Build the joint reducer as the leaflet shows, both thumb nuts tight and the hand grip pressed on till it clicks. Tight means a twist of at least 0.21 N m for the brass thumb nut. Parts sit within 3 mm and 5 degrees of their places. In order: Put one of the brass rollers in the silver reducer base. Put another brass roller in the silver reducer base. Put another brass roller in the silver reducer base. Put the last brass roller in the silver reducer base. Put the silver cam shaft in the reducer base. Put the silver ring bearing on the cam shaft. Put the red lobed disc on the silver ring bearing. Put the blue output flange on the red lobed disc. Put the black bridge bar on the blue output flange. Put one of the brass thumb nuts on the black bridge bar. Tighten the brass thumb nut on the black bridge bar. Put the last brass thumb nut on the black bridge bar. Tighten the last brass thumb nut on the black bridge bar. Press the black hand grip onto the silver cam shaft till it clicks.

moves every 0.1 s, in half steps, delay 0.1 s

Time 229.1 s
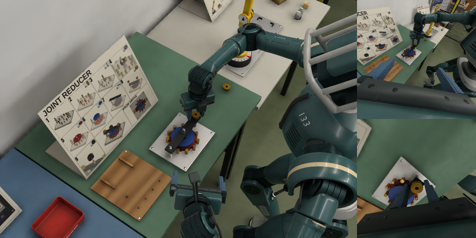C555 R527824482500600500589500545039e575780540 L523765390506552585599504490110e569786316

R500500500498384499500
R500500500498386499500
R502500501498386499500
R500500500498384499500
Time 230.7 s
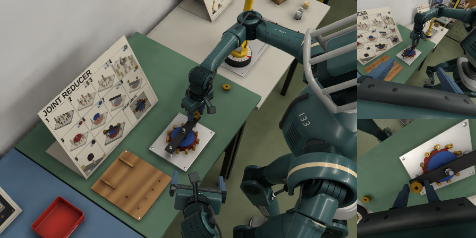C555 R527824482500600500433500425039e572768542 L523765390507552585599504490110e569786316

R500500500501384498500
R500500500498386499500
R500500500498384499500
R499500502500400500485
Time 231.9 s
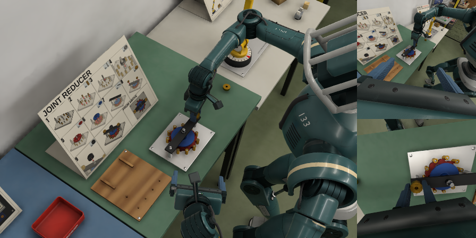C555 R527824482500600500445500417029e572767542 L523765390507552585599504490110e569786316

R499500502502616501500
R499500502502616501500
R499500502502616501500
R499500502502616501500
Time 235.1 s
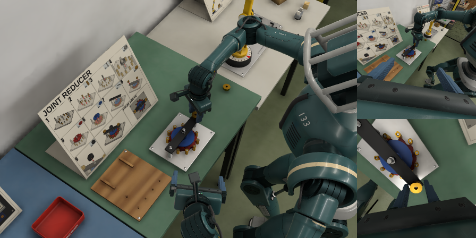C555 R527824482500600500441500581038e573773541 L523765390507552585599504490110e569786316

R499500502499384497500
R500500500498384499500
R500500500498384499500
R500500500500382500500
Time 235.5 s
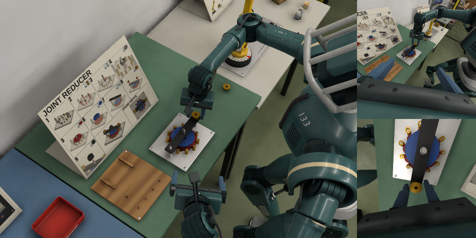C555 R527824482500600500400500506038e573771542 L523765390507552585599504490110e569786316

R500500500500382500500
R500500500498384499500
R499498502499384497500
R500500500501384498500
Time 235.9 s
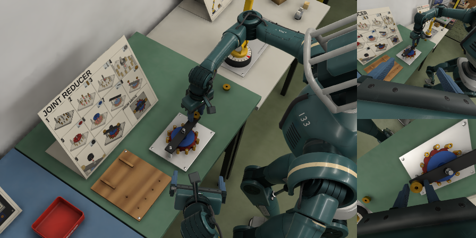C555 R527824482500600500433500426038e573768542 L523765390507552585599504490110e569786316

R501500498500384500500
R500500500498384499500
R499500502498384499500
R500500500500392500500
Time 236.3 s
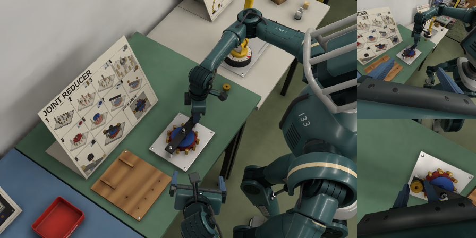C555 R527824482500600500514500401038e572766542 L523765390507552585599504490110e569786316

R500500500500432500500
R500500500
hold
hold
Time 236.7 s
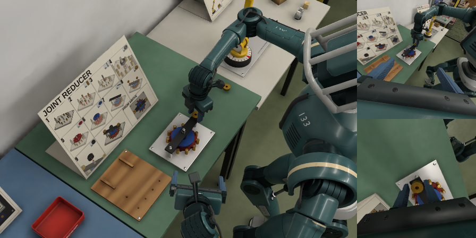C555 R527824483500600500562500421038e572765542 L523765390507552585599504490110e569786316

R500500500500548500486
R500500500502596501500
R500500500502614501500
R499500502502616501500e500502500
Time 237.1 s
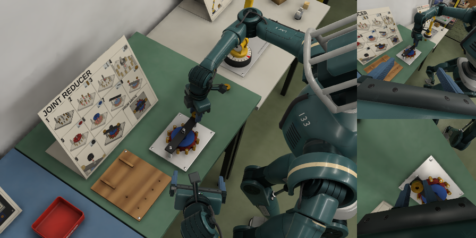C555 R527824482500600500531500405029e572766542 L523765390507552585599504490110e569786316

R499500502502616501500
R499500502502616501495
R499500502502616501500
R499500502502614501500
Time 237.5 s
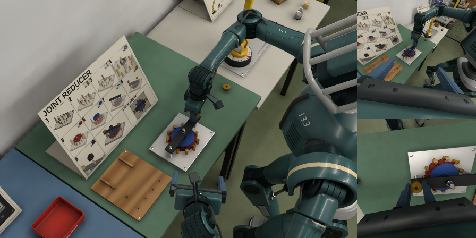C555 R528824482500600500446500416028e572767542 L523765390507552585599504490110e569786316

R499500502502614501500
R499500502504616502500
R499498502504616502500
R499498502502614501500
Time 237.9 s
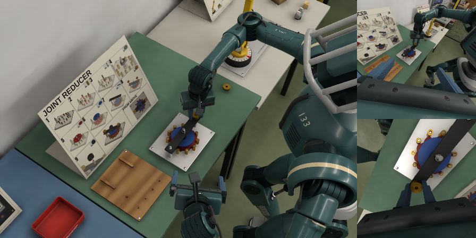C555 R528824482500600499401500488028e573770542 L523765390506552585599504490110e569786316

R499498502502616501500
R499498502502616501500
R499498502502616501500
R499498502504614502500
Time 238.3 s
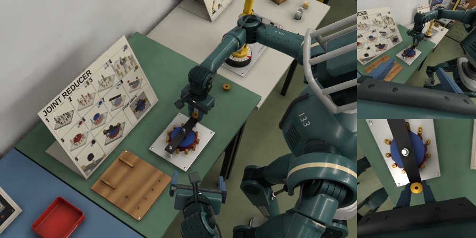C555 R528824482500600499427501568028e573773542 L523765390507552585599504490110e569786316

R499498502504614502500
R499498502502616501500e500508496
R499498502502616501500
R499498502502614501500
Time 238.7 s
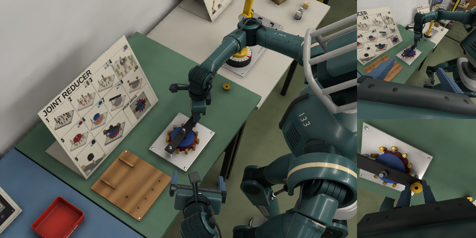C555 R527824482500600499506501600028e574776541 L523765390507552585599504490110e569786316

R499498502503614499500
R500498500503616499500
R500498500504616500500
R500498500503614499500
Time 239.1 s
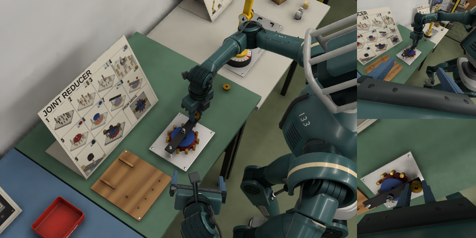C555 R528825482500600499580501559028e575779540 L523765390507552585599504490110e569786316

R498498499502614501500
R498498499502600501514
R498498499500518500511
R500498500500430500500
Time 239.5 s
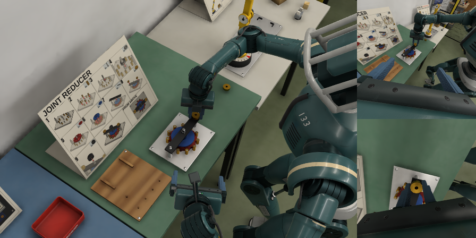C555 R527825482500600500598500481029e575783539 L523765390507552585599504490110e569786316

R502500501501392498500
R502500501501384498500
R500500500498384499500
R500500500498384499500
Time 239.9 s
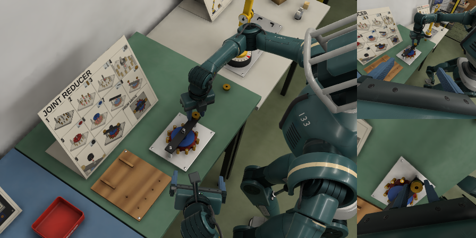C555 R527824482500600500588500547039e574779540 L523765390506552585599504490110e569786316

R500500500498384499500
R500500500498384499500
R500500500500384500500
R500500500500384500500
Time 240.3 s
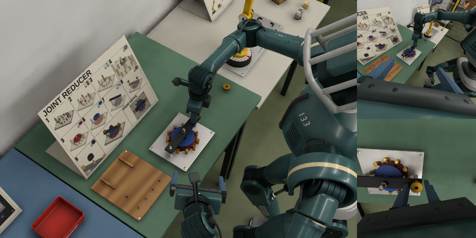C555 R527824482500600500520500598039e574776541 L523765390507552585599504490110e569786316

R500500500498384499500
R500500500498384499500
R500500500500384500500
R500500500500384500500
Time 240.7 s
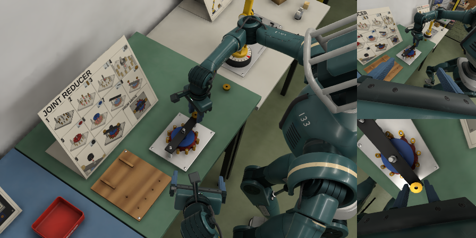C555 R527824482500600500437500578039e573773541 L523765390507552585599504490110e569786316

R499500502499384497500
R499500502499384497500
R500500500498384499500
R500500500500384500500
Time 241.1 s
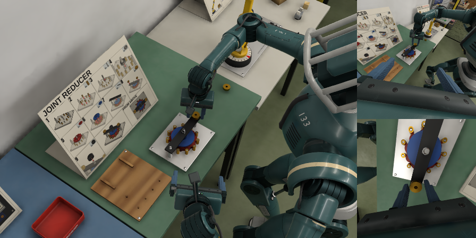C555 R527824483500600500400500500039e573770542 L523765390507552585599504490110e569786316

R500500500500384500500
R500500500498384499500
R500500500498386499500
R500500500501384498500
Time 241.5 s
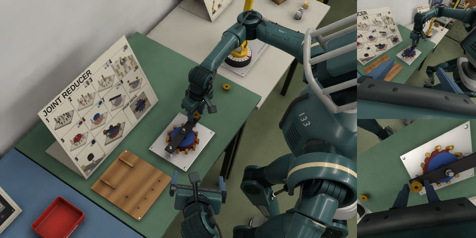C555 R527824482500600500436500423039e573768542 L523765390507552585599504490110e569786316

R500500500501384498500
R500498500498384499500
R500500500498384499500
R500500500500400500485
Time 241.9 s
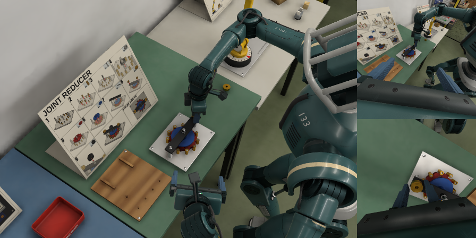C555 R527824482500600500519500402039e572766542 L523765390507552585599504490110e569786316

R500500500500482500500
R500500500500570500500
R499500502502610501500e500502500
R499500502502618501500
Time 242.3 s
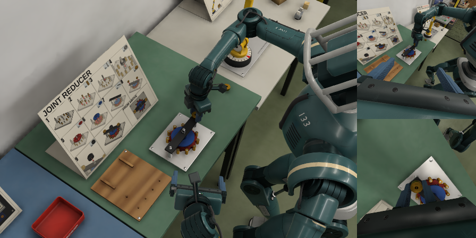C555 R528824482500600500534500406029e572766542 L523765390506552585599504490110e569786316

R499500502502618501494
R499500502502616501500
R499500502502616501500
R499500502502618501500
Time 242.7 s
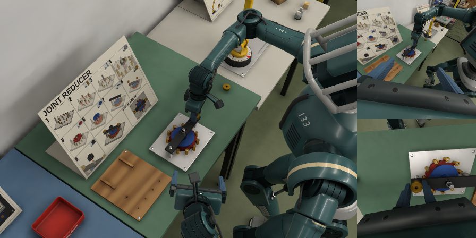C555 R528824482500600499449499414029e573767542 L523765390507552585599504490110e569786316

R499500502502618501500
R499500502502616501500
R499500502502616501500
R499500502502618501500
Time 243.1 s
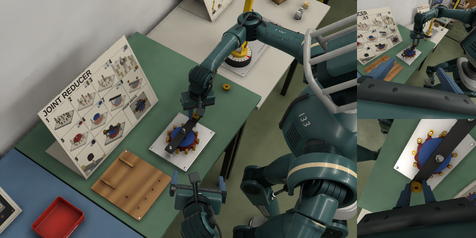C555 R528824482500600499401500485029e573770542 L523765390506552585599504490110e569786316

R499500502502616501500
R499500502502608501500e499504497
R499498502502568501500
R499498502502524501500
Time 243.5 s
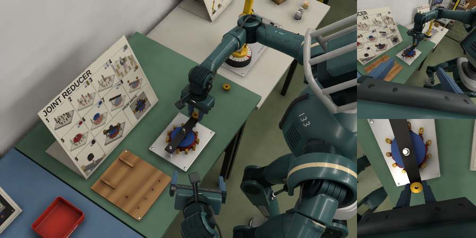C555 R527824482500600499424501566029e573772542 L523765390507552585599504490110e569786316

hold
hold
R499498502502520501490
R499498502502542501500
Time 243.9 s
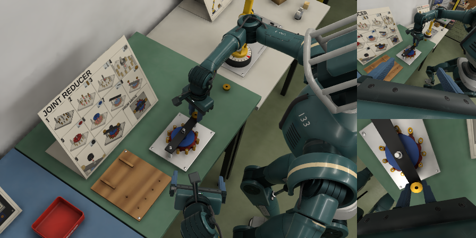C555 R527824482500600499432501573029e573772542 L523765390507552585599504490110e569786316

R499498502502550501500
R499498502502550501500
R499498502502550501500
R499498502502550501500
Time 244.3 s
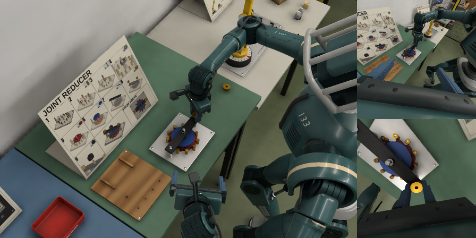C555 R527824482500600499461501592028e574774541 L523765390507552585599504490110e569786316

R499498502502550501500
R499498502502550501500
R499498502502550501500
R499498502503548499500
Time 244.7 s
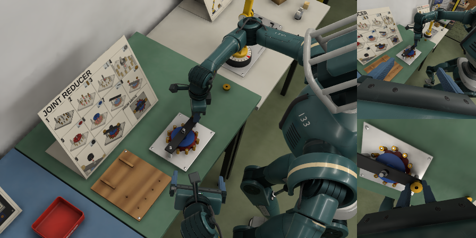C555 R527824482500600499498501600028e574775541 L523765390507552585599504490110e569786316

R500500500500496500500
hold
hold
hold
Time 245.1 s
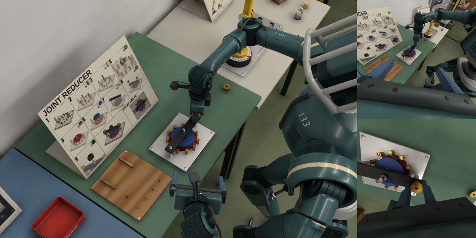C555 R527824482500600499507501600028e574775541 L523765390507552585599504490110e569786316

hold
R502500501500516500500
R502500501500530500500
R502500501500524500500
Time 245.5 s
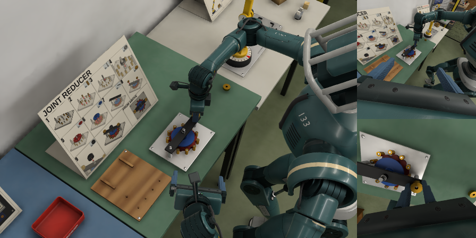C555 R527824482500600499510501600028e574775541 L523765390507552585599504490110e569786316

hold
hold
R500500500500506500514
R500500500500504500510
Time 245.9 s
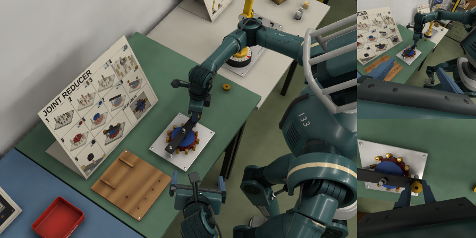C555 R527824482500600499518501598028e574776541 L523765390507552585599504490110e569786316

hold
hold
hold
hold
R500500500500460500500
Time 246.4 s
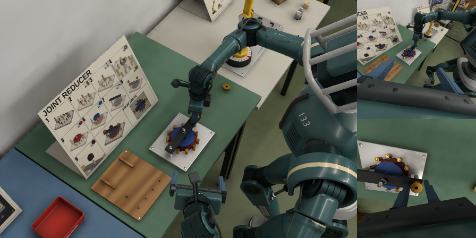C555 R527824482500600499520501598038e574776541 L523765390507552585599504490110e569786316

R500500500500418500500
R500500500500404500500
R500500500500402500500
R502500501500402500500
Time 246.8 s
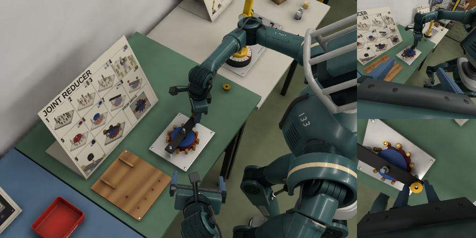C555 R527824482500600499472501596038e574774541 L523765390507552585599504490110e569786316

R500496500498410499500
R500478500498444499500
R501460503499480502500
R508458512496500505500
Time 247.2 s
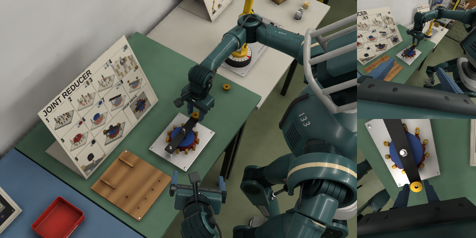C555 R527823482500600499422501562038e573771542 L523765390507552585599504490110e569786316

R517466525491508509513
R528482541486512518500
R536498553481514522500
R541506560480514522500
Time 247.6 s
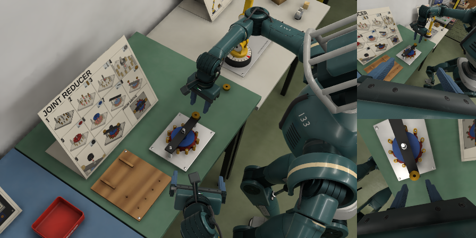C555 R531815488492599493424498565050e582769550 L523765390507552585599504490110e569786316

R541510560479516523500
R539510559481516524500
R540510557481514524500
R541508560481514524500
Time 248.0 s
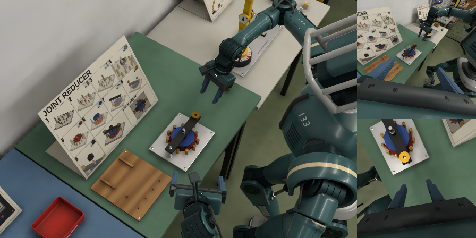C555 R540817501472594480433495574051e609768564 L523765390507552585599504490110e569786316

R541508560479516523500
R541508560479516523500
R541510560479514523500
R540512557479514523500
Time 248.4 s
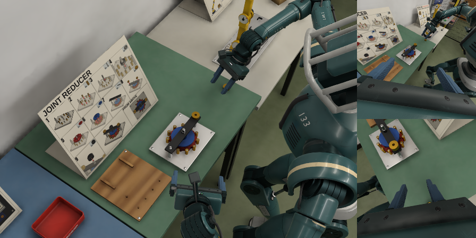C555 R549819514453583471442496582051e638757567 L523765390507552585599504490110e569786316

R537516556481514522500
R525522542485512520500e541474486
R516528529488510517500e521502492
R511532520489508515500e515518496
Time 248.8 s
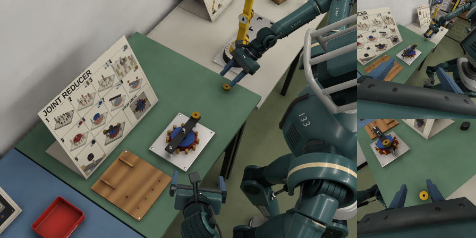C555 R557823525437570466452498587051e654746563 L523765390506552585599504490110e569786316

R507534514494506508500
R502530505498502504500
R502518501
hold
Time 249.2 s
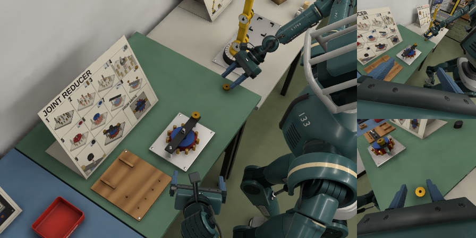C555 R559830529430563466456500590051e655750563 L523765390507552585599504490110e569786316

hold
hold
hold
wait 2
Re507510499
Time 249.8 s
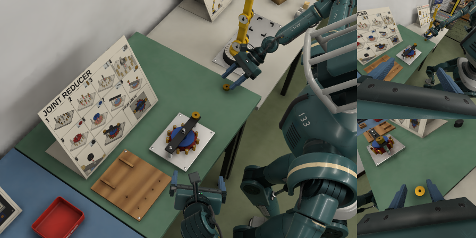C555 R559830529430563466456499590051e655751563 L523765390507552585599504490110e569786316

hold
Re510514498
hold
hold
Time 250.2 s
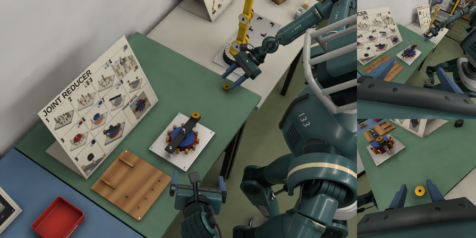C555 R559830529430563466456500590051e657753562 L523765390506552585599504490110e569786316

hold
R497516501500500500491
R497530503
R497536503
